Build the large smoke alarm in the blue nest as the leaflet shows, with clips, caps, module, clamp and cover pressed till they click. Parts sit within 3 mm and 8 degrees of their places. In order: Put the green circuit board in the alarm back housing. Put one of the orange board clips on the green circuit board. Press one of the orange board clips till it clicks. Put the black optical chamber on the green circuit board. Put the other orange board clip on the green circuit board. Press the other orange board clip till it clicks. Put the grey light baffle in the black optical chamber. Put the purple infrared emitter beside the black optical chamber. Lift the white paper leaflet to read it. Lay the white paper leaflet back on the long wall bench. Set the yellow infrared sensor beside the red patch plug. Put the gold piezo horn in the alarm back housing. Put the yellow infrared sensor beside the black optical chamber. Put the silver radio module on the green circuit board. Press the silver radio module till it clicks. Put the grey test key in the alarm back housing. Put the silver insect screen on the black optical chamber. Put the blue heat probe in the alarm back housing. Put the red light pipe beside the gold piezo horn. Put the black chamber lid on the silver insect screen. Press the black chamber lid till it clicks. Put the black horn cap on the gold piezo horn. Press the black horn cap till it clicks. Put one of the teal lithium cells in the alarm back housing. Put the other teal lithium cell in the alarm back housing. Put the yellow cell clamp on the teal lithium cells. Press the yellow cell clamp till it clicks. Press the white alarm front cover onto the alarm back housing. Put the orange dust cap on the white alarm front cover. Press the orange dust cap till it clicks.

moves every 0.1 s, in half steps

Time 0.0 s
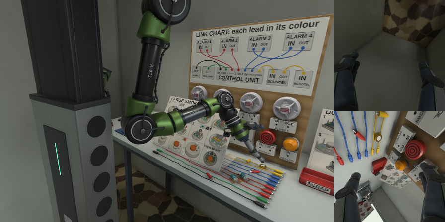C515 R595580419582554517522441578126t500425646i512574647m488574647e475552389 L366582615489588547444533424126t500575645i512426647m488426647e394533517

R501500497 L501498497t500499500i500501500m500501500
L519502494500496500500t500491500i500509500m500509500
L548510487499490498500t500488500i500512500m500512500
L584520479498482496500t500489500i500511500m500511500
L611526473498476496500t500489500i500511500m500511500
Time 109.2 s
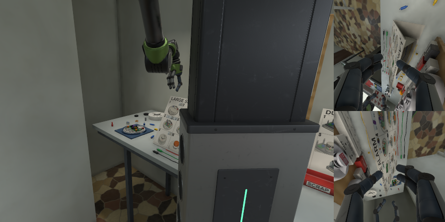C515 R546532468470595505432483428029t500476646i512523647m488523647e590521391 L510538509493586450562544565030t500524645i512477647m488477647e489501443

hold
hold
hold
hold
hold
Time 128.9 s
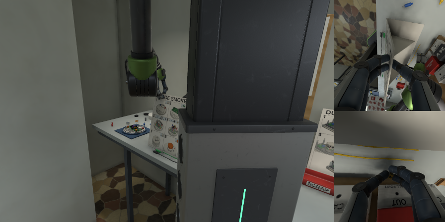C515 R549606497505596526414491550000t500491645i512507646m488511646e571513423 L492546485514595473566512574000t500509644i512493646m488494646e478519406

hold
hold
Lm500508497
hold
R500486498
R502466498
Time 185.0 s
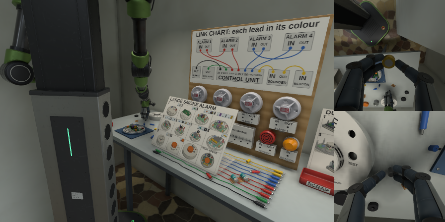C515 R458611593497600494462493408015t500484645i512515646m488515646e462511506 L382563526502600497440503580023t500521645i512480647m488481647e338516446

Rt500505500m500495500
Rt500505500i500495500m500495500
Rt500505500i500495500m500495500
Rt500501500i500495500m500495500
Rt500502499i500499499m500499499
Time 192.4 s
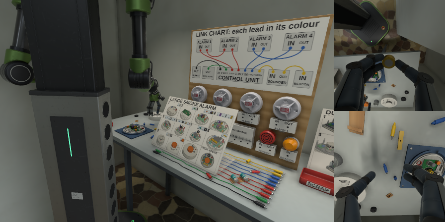C515 R479592563497600495446494416061t500460646i512539647m488539647e468521463 L382563526502600497440503580023t500521645i512480647m488481647e338516446

R599504613504500496500
R599504611
R597504611504500498500
R593508605504500496500
R583518597
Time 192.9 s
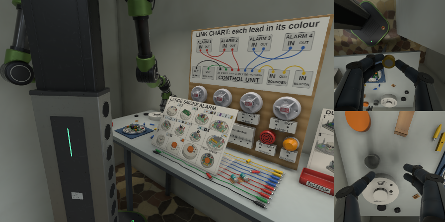C515 R501594588498600497446496416061t500460646i512539647m488539647e473517490 L382563526502600497440503580023t500521645i512480647m488481647e338516446

R563538571504500498500
R542554546
R520546520
hold
hold
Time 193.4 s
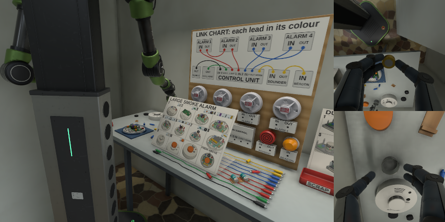C515 R508602596499600498446497416061t500460646i512539647m488539647e479510506 L382563526502600497440503580023t500521645i512480647m488481647e338516446

hold
hold
hold
hold
R500512498t500502500i500498500m500498500
R500524496t500510498i500493499m500493499
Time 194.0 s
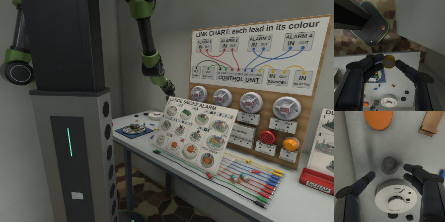C515 R508603596499600498446498416061t500460646i512539647m488539647e479510506 L382563526502600497440503580023t500521645i512480647m488481647e338516446

R498534494t500503500i500497500m500497500
R498534496502500498500t500512498i500491499m500491499
R500532496t500497500i500501500m500501500
R500526496t500497500
R500516498t500494501m500504501
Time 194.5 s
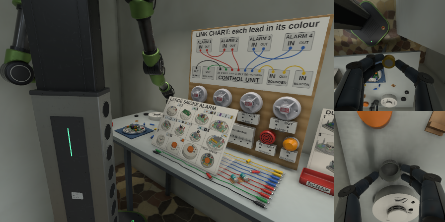C515 R508610595500600499446499416050t500466645i512534646m488534646e480507511 L382562526502600497440503580023t500521645i512480647m488481647e338516446

hold
hold
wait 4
R498496498
hold
hold
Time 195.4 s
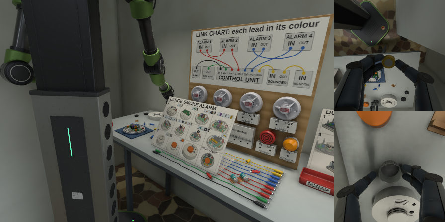C515 R508611596500600499446499416055t500463645i512535646m488536647e480507511 L382563526502600497440503580023t500521645i512480647m488481647e338516446

hold
Rt500504500i500496500m500496500
R500498496t500505500i500495500m500495500
Rt500505500m500495500
Rt500505500i500495500m500495500
Rt500505500i500495500m500494500
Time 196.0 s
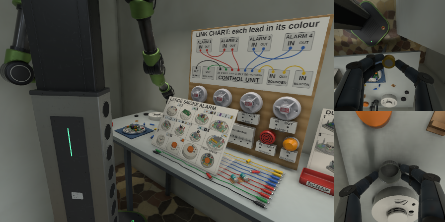C515 R508611595500600499446499416045t500468645i512531646m488531647e480507511 L382562526502600497440503580023t500521645i512480647m488481647e338516446

Rt500501500i500499500
Rt500503499i500498499m500498499
Rt500505499i500497499m500498499
Rt500506499m500497499
R498494498
R498488498i500496500
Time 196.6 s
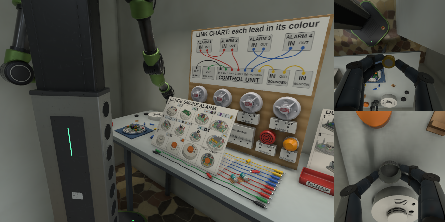C515 R508611595500600499446499416043t500470645i512530646m488530647e480507511 L382563526502600497440503580023t500521645i512480647m488481647e338516446

R500478498
R500470498
R500460498
R498456496
R498466498
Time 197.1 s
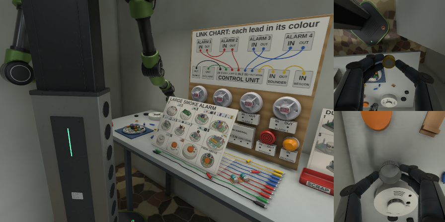C515 R508603595500600499446499416043t500470645i512530647m488530647e479510506 L382562526502600497440503580023t500521645i512480647m488481647e338516446

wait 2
R500498498
hold
R498494496
R490478490
R478460480
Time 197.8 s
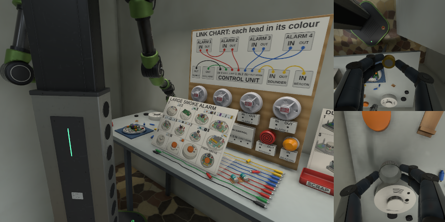C515 R507601595500600499446499416043t500470645i512530647m488530647e478512503 L382563526502600497440503580023t500521645i512480647m488481647e338516446

R454458458
R433466437498500500500
R411480417
R397486405498500498500
R389490397
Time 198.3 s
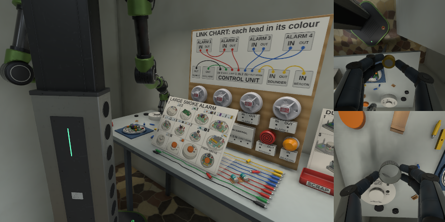C515 R493595581500600499446499416043t500470645i512530647m488530647e471519484 L382562526502600497440503580023t500521645i512480647m488481647e338516446

R387490395498500498500
R385492395
R385492395496500500500
R385492393
R385492393
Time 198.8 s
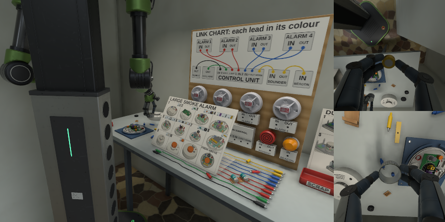C515 R468593558502600497446499416043t500470645i512530647m488530647e468521461 L382563526502600497440504580023t500521645i512480647m488481647e338516446

R389494397498500500500
R397500405
R415518421498500500500
R437536439
R462550464
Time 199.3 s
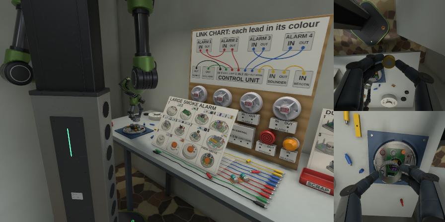C515 R447594539503600497446499416043t500470645i512530647m488530647e474520451 L382562526502600497440503580023t500521645i512480647m488481647e338516446

R482552482498500500500
R494536494
R498518498
hold
hold
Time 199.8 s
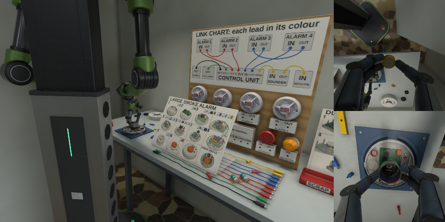C515 R445601537503600496446498416043t500470645i512530647m488530647e474520452 L382562526502600497440503580023t500521645i512480647m488481647e338516446

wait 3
R500500500
hold
hold
R500502500
R500506500
R500510500
R500512500
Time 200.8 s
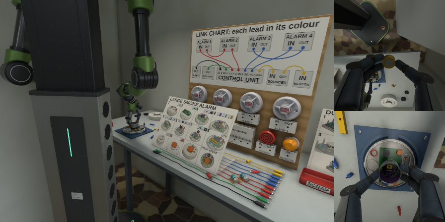C515 R445603537503600496446498416043t500470645i512530647m488530647e474520453 L382562526502600497440503580023t500521645i512480647m488481647e338516446

R500514500
R500514498
R500510498
hold
R500502498
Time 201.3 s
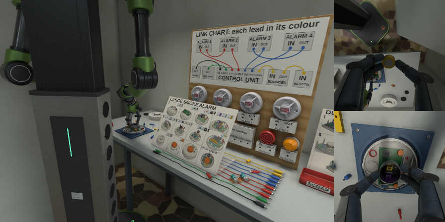C515 R445605537503600496446498416043t500470645i512530647m488530647e473520454 L382562526502600497440503580023t500521645i512480647m488481647e338516446

hold
hold
Rt500503500m500497500
Rt500501500i500499500m500499500
Rt500499500i500501500m500501500
Rt500498500i500503500m500502500
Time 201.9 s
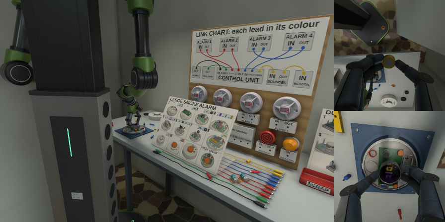C515 R445605537503600496446498416045t500469646i512531647m488531647e473520454 L382562526502600497440503580023t500521645i512480647m488481647e338516446

Rt500497500i500504500m500504500
Rt500496500i500504500m500504500
hold
Ri500501500
R500498498
R500490498
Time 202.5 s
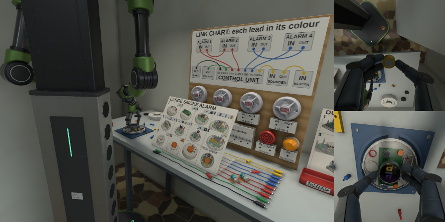C515 R445605537503600496446498416053t500465646i512534647m488535647e473520454 L382562526502600497440503580023t500521645i512480647m488481647e338516446

R500478498
R500458500
R500444500
R500454500
hold
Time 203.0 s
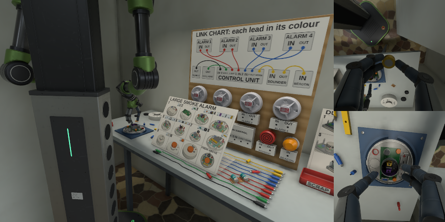C515 R445597537503600496446498416053t500465646i512534647m488535647e475520452 L382562526502600497440503580023t500521645i512480647m488481647e338516446

hold
hold
R500468492t500504500i500496500m500496500
R498438480t500512500i500488500m500488500
R496422446t500512500i500488500m500488500
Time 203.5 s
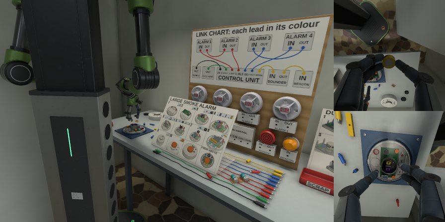C515 R445592536503600496446498416046t500468646i512531647m488531647e476519450 L382563526502600497440504580023t500521645i512480647m488481647e338516446

R495424414t500512500i500487500m500487500
R495430388t500506499i500495499m500495499
R495442386t500503500i500497500m500497500
R495486410t500506498i500495498m500495498
R496530444t500513496i500490497m500490497
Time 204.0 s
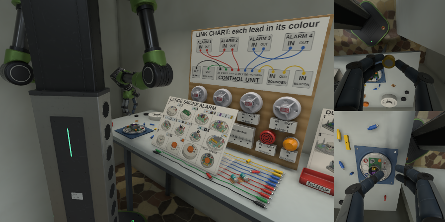C515 R444579515503600497446499416023t500480645i512520646m488520646e490515439 L382562526502600497440503580023t500521645i512480647m488481647e338516446

R498540474t500503499i500497499m500497499
Rt500507498i500494499m500494499
Rt500493503i500504502m500504502
R500502498i500504502
Rt500493502
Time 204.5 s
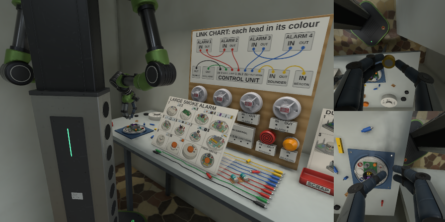C515 R443584512503600496446498416015t500483645i512516646m488516646e492514439 L382562526502600497440503580023t500521645i512480647m488481647e338516446

hold
B500500495
B500500487
B500499477
B501499468
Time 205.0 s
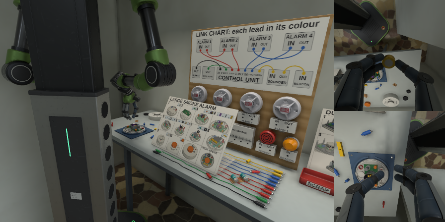C515 R446584511503600496443498418021t500480645i512518647m488518646e492514436 L385562527502600497443503582023t500521645i512480647m488481647e338516448

B501499459
B501498451
B500498444
B501498437
B501498431
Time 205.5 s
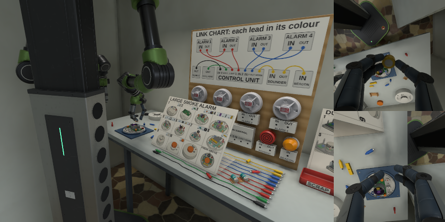C515 R458584503502600495428498431021t500480645i512518647m488518646e489514421 L402562531502600497460503592023t500521645i512480647m488481647e341516463

B501497426
B500497423
B501498420
B501498419
B501497418
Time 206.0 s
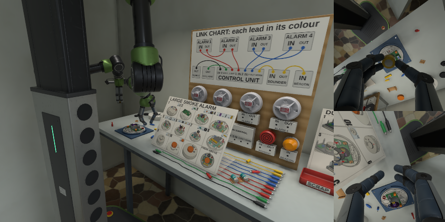C515 R474584488500600495411498455021t500480645i512518647m488518646e480514400 L428562530501600497488503599023t500521645i512480647m488481647e350516483

B501497419
B501498421
B501498424
B501498429
B501498434
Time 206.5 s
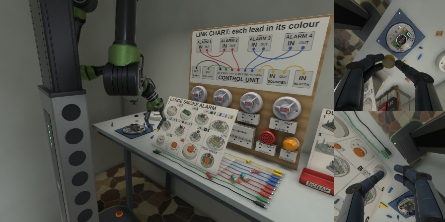C515 R485584468499600495402498482021t500480645i512518647m488518646e465514383 L453562522500600497517503598023t500521645i512480647m488481647e364516499

B500498440
B500498447
B501498455
B501499463
B500499472
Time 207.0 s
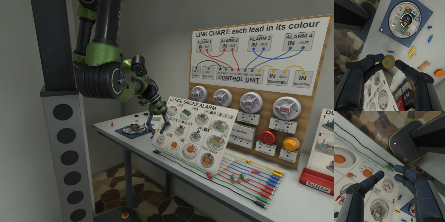C515 R488584454498600496400498501021t500480645i512518647m488518646e453514374 L467562513499600497536503593023t500521645i512480647m488481647e376516508

B500500481
B500500491
hold
hold
hold
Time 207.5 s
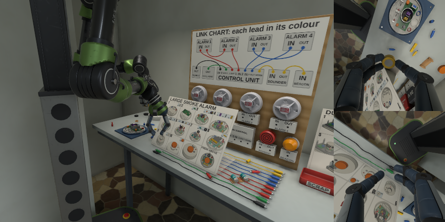C515 R488584452498600496400498505021t500480645i512518647m488518646e450514373 L469562511499600497539503592023t500521645i512480647m488481647e378516509

hold
L494488510500490500500
L487484525500478500500
L478508545500462500500
L470544561500446500500
L463578578502432501500
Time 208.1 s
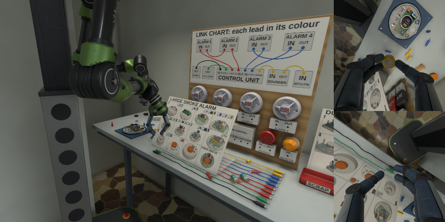C515 R488584452498600496400498504021t500480645i512518647m488518646e450514373 L466564518500600496520504598023t500521645i512480647m488481647e377515505

L457596588502422501500
L454604596502418501500
L453606598502416501500
L457604591502420501500
L462600580502430501500
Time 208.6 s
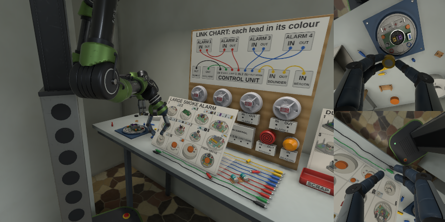C515 R488584452498600496400498505021t500480645i512518647m488518646e450514373 L456586538501600496460504592023t500521645i512480647m488481647e383517495

L473598556502450501500
L485594533502470501500
L494582515
L495564504
L497538501
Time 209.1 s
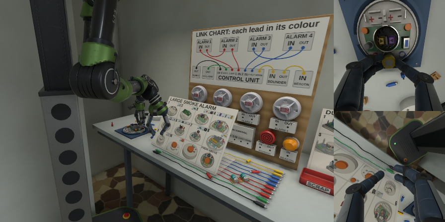C515 R489584452498600496400498505021t500480645i512518647m488518646e450514373 L453606546501600497439503580023t500521645i512480647m488481647e392519495

hold
hold
L500500500
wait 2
L501502498
L502506497498500499500
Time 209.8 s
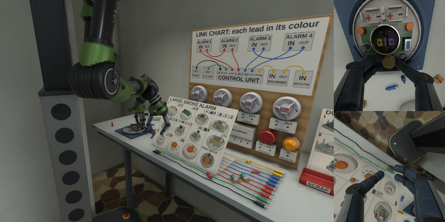C515 R488584452498600496400498505021t500480645i512518647m488518646e450514373 L453608546501600497440503580023t500521645i512480647m488481647e392519496

L503508499
L502506501
L499504502
hold
L497502498
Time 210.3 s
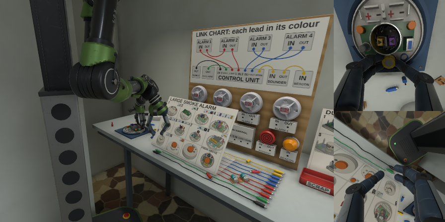C515 R488584452498600496400498505021t500480645i512518647m488518646e450514373 L453609546502600496440504580023t500521645i512480647m488481647e393519496

L498502496
L499502497
L501500498
L500500500
L499500502
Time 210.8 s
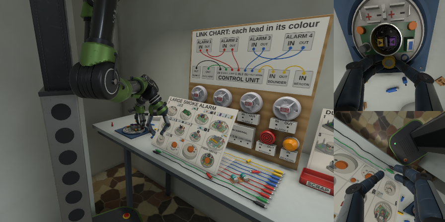C515 R488584452498600496400498505021t500480645i512518647m488518646e450514373 L453610546502600496440504580023t500521645i512480647m488481647e393519496

L499502502
hold
hold
Lt500498500m500503499
Lt500499500i500501500m500501500
L498500499t500501500i500499500m500499500
